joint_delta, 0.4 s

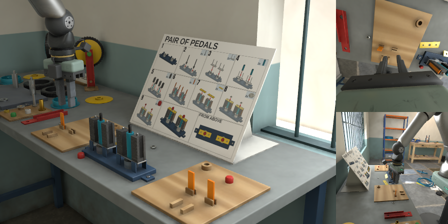R joints 7 29 15 114 -12 38 -2, 499 45 862, 0 0 -100, 30 -95 0, 26. Torso joints 483. Camera -54 -1015 1196, 63 71 -30, 75 -67 -1

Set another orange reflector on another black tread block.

R411525454486530480699500
